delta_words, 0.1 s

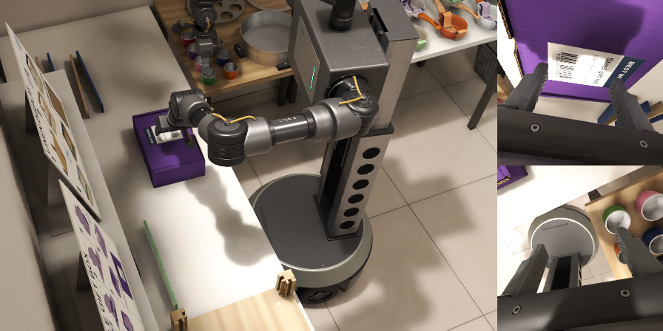R -63 1487 1584, 0 100 0, -21 0 98, 80. L -155 1561 1340, -24 88 41, -93 -9 -35, 72. Base. Camera 1675, 5 79 61, 100 -6 0

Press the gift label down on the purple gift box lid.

R right 0 L left 9 down 15 near 5 tipaway 2 tipright 5 B500500500
